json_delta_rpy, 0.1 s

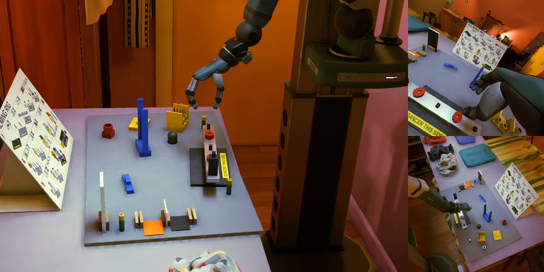R 179 -452 182, 22 -4 -97, -8 -100 2, 42, tips 15 19 124, 24 75 126, 7 75 125. Base. Camera 1719 -645 885, -88 11 -46, 11 99 4

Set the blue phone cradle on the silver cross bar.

{"arm": {"position": {"x": -3.7, "y": -14.9, "z": 3.1}, "rotation": {"roll": 0.0, "pitch": 1.5, "yaw": 1.2}, "grip": 0.48}}
